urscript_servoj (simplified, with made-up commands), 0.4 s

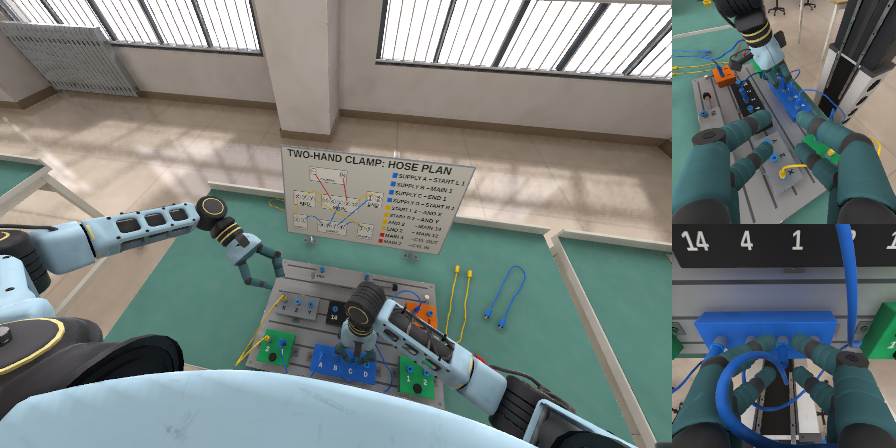R joints 12 17 -64 104 35 -101 157, 211 -19 84, -30 0 -95, 1 -100 0, 13, tips 18 -15 131, 19 14 131, -19 16 131, -19 -16 131. L joints 50 72 -82 98 134 -74 -23, 316 214 227, -40 -75 -53, -88 47 0, 22, tips 18 19 131, 19 -19 131, -19 -19 131, -19 19 131. Torso joints 886. Base. Camera 125 15 765, 58 11 -81, 18 -98 0
right: servoj([0.2145, 0.3039, -1.1225, 1.8184, 0.6040, -1.7542, 2.7369])
right: rq_move(226)
right: set_thumb([0.018, -0.015, 0.131])
right: set_index([0.019, 0.014, 0.131])
right: set_middle([-0.019, 0.016, 0.131])
right: set_ring([-0.019, -0.016, 0.131])
left: servoj([0.8709, 1.2510, -1.4297, 1.7151, 2.3383, -1.2943, -0.4080])
left: rq_move(205)
left: set_thumb([0.018, 0.019, 0.131])
left: set_index([0.019, -0.019, 0.131])
left: set_middle([-0.019, -0.019, 0.131])
left: set_ring([-0.019, 0.019, 0.131])
set_torso([0.886])
set_base([0.000, 0.000, 0.0000])

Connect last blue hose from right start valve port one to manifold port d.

right: servoj([0.2341, 0.2984, -1.0944, 1.8738, 0.6308, -1.8266, 2.7533])
right: rq_move(191)
right: set_thumb([0.018, -0.027, 0.131])
right: set_index([0.019, 0.027, 0.131])
right: set_middle([-0.019, 0.027, 0.131])
right: set_ring([-0.019, -0.027, 0.131])
left: servoj([0.8705, 1.2502, -1.4299, 1.7141, 2.3382, -1.2942, -0.4086])
left: set_thumb([0.018, 0.020, 0.131])
left: set_index([0.019, -0.020, 0.131])
left: set_middle([-0.019, -0.018, 0.131])
left: set_ring([-0.019, 0.018, 0.131])
set_base([0.000, 0.000, 0.0002])
